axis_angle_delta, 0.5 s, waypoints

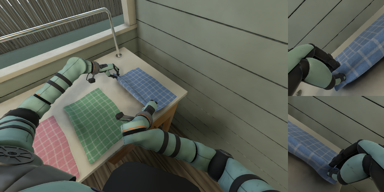R 406 103 893, 43 17 -88, 84 -42 34, 0, tips 13 36 103, 18 48 105, 4 49 105. L 559 341 894, 21 -27 -94, -77 54 -33, 0, tips 14 -34 103, 18 -47 105, 4 -46 105. Base. Head 17 46. Camera 134 26 1360, 57 20 -80, 29 -96 -4

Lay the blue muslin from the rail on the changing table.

right position: -3.0 2.0 -2.8; rotation: 0.43 0.90 -0.02 3.0; gripper: 0.0; thumb: 0.2 1.2 -0.5; index: -0.1 -1.0 -0.4; middle: 0.0 -0.3 -0.1
left position: -3.0 1.9 -2.8; rotation: 0.52 0.84 -0.14 2.8; thumb: 0.1 -1.1 -0.4; index: -0.1 0.9 -0.3; middle: 0.0 0.4 -0.2
base: 0.0 0.0 0.0
